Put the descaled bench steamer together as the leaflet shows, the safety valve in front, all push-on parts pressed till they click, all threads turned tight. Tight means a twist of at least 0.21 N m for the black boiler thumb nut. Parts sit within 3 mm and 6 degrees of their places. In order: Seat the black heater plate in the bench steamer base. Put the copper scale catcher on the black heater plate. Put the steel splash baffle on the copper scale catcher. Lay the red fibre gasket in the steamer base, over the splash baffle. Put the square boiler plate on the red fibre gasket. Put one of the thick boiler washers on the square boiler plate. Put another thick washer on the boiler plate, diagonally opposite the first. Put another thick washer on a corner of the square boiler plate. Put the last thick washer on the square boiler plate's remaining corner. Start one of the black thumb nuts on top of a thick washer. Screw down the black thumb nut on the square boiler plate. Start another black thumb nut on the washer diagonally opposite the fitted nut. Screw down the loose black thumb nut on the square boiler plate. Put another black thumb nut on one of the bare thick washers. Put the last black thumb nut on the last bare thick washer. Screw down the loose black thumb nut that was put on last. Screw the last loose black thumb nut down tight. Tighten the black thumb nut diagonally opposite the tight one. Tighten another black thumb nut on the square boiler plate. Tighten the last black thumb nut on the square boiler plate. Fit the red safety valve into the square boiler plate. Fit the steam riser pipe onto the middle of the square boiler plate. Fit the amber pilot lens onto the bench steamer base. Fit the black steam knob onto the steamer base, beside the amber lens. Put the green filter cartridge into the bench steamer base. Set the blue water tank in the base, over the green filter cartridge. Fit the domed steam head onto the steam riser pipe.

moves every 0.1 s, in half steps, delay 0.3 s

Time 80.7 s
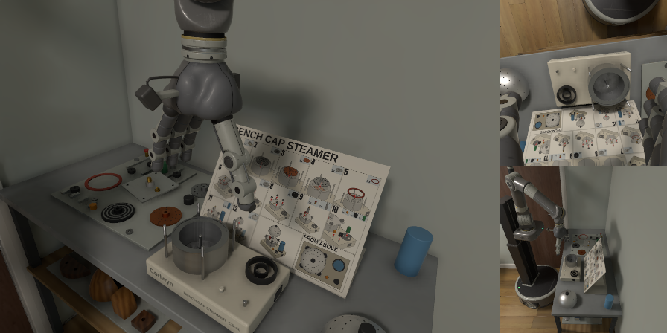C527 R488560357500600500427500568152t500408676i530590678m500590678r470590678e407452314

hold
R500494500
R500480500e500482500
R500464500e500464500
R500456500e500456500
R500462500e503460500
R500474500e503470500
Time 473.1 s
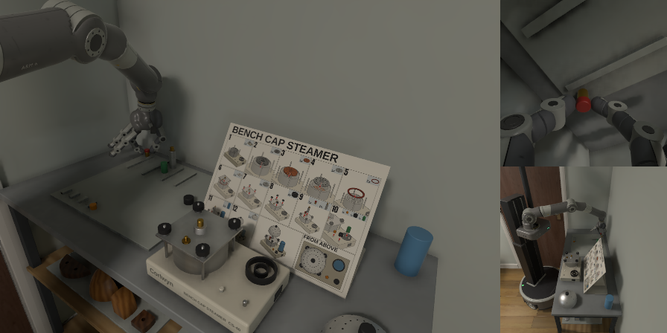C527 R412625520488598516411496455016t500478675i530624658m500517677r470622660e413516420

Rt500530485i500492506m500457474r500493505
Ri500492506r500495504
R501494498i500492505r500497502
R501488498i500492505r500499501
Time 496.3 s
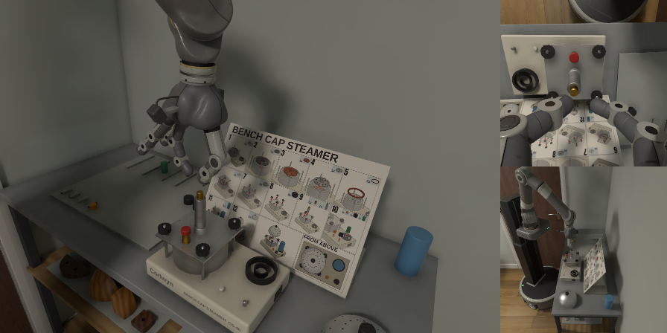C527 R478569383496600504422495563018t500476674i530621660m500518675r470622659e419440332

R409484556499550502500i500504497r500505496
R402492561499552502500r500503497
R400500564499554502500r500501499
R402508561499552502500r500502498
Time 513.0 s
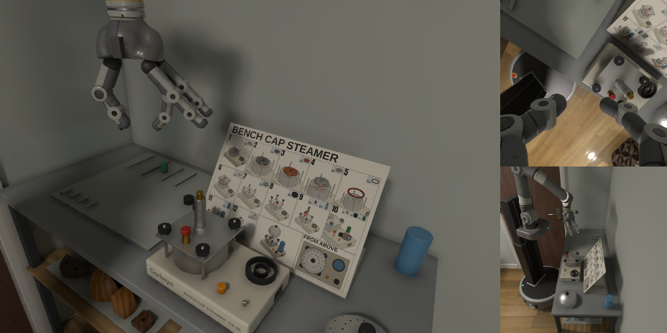C527 R452551394503600500600497507042t500466676i530624657m500531678r470622660e389434333

R509530566503450500500
R515538571501464498500
R520548581501476498500
R523560589
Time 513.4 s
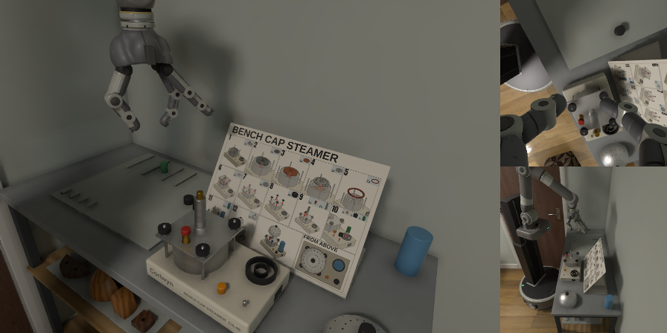C527 R453557409502600502579497562042t500466676i530624657m500531678r470622660e401437343

R528572590
R530582584
R531592574
R527602560
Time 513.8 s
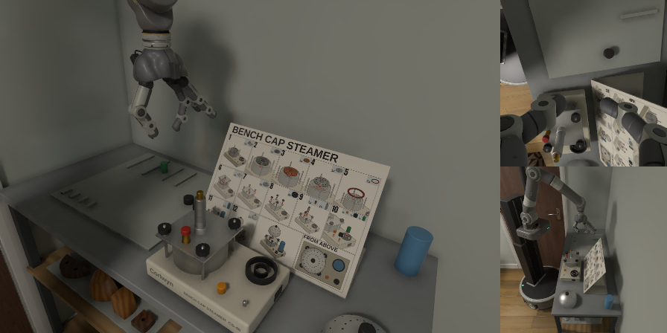C527 R458568428502600502568497573042t500466676i530624657m500531678r470622660e416444359

R523608544
R513606525
R506600508
R503586500
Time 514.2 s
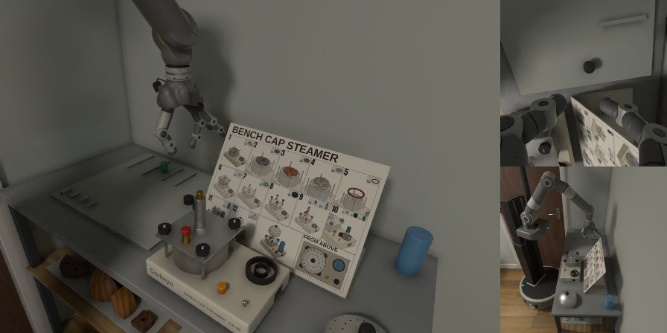C527 R464590443502600502568497573042t500466676i530624657m500531678r470622660e429459376

R501570498
R501554498
R500540497
R500520497
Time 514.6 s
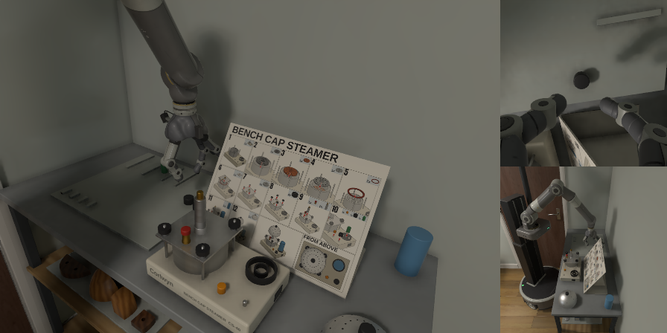C527 R465610445502600502568497573042t500466676i530624657m500531678r470622660e435469384

hold
R500500500
hold
hold
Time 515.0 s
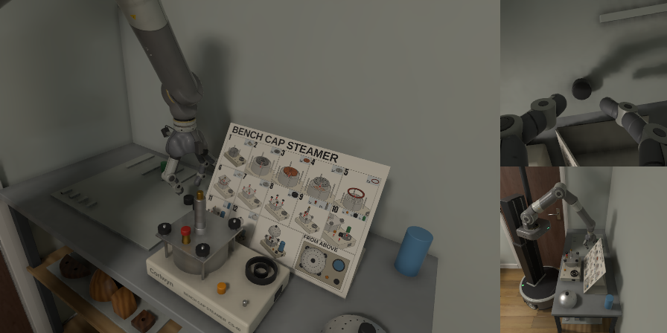C527 R465617445503600503569496573042t500466676i530624657m500531678r470622660e436472386

R500508500
R500518500500498500500
R500524500
R500524500
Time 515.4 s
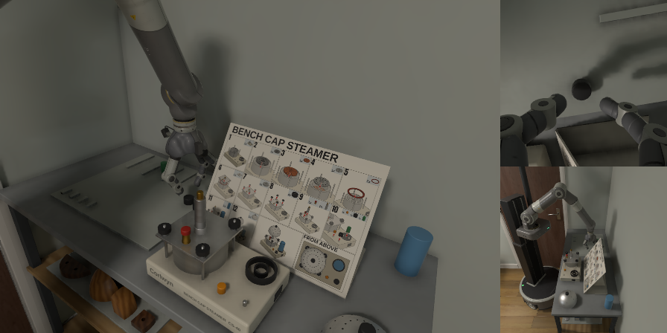C527 R465618445503600503569496572042t500466676i530624657m500531678r470622660e436472387

R498520499
R500516500
R500518500
R500518500
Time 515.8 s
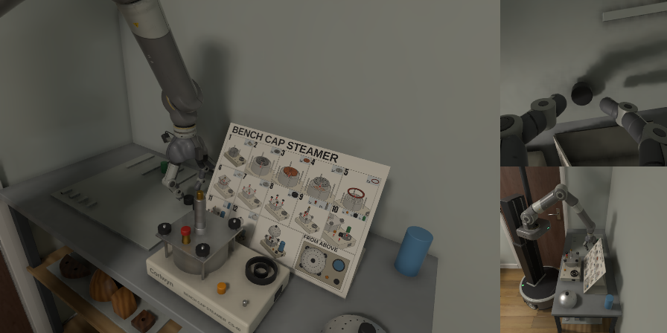C527 R465623445503600503568496573042t500466676i530624657m500531678r470622660e437476389

R500514500
R500508500
hold
R500502500
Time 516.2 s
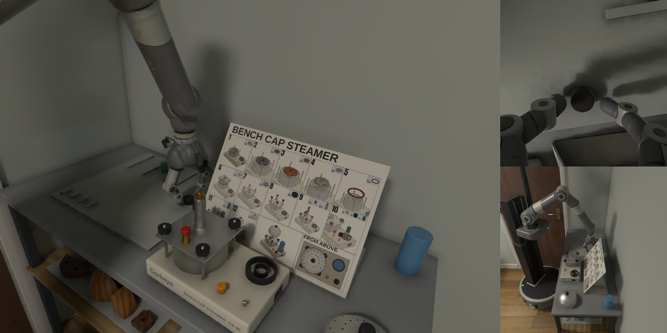C527 R465626445503600503568496573042t500466676i530624657m500531678r470622660e438478390

hold
hold
Rt500503500m500497500r500503497
Rt500511500m500489500
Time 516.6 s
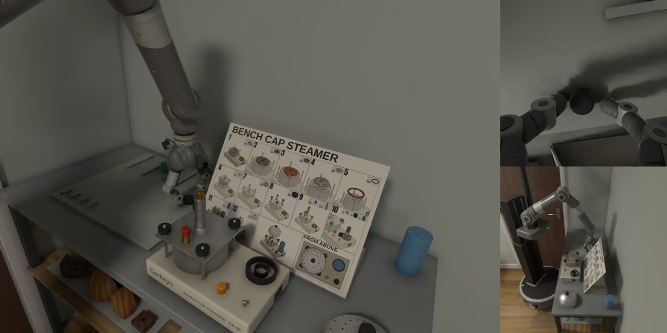C527 R465627445503600503568496573042t500466676i530624657m500531678r470622660e438478390

Rt500507499i500499501m500490498r500502498
Rt500501500i500500499m500499500r500503497
Rt500504499i500500499m500494498
Rt500517495i500496503m500476491r500501499
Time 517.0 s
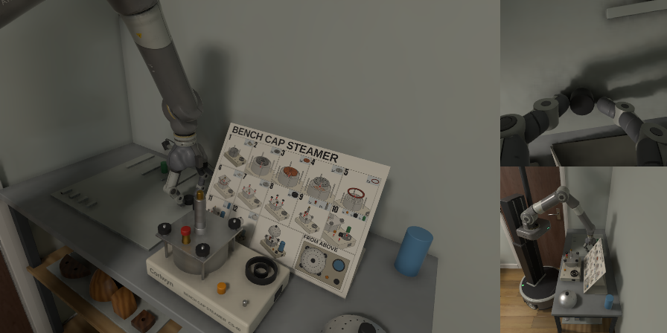C527 R465627445503600503568496573028t500472676i530624657m500524678r470621660e438478390

Rt500528489i500494505m500460481r500497502
Rt500530486i500492506m500457476r500494505
Rt500531486i500492506m500456476r500494505
R498494499t500530487i500492506m500457477r500496503
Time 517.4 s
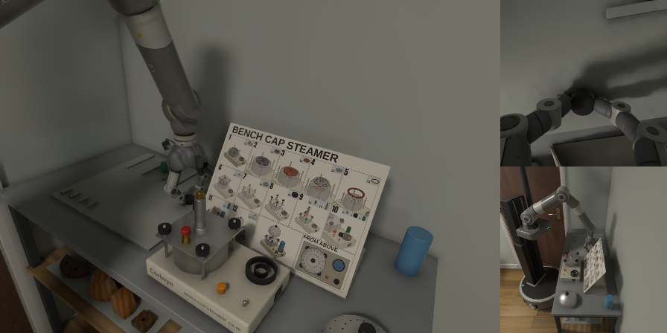C527 R465627445503600503568496573025t500474675i530621660m500522677r470618663e438478390

R498488499i500492505r500496503
R500482500i500492505
R502480501t500529487i500492505
R500476500i500493504r500498501
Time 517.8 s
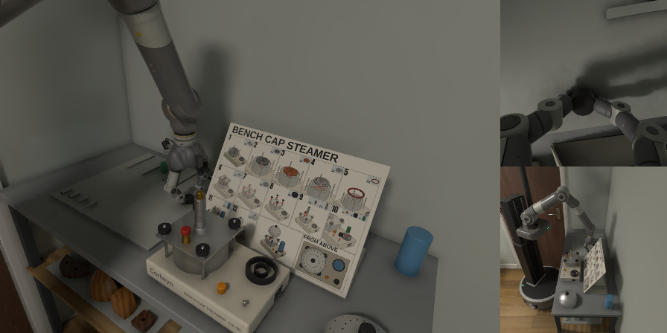C527 R465626445503600503568496573024t500475675i530611667m500522677r470611668e438478390

R500478500i500493504
R500486500i500493504
Ri500494503r500497502
hold
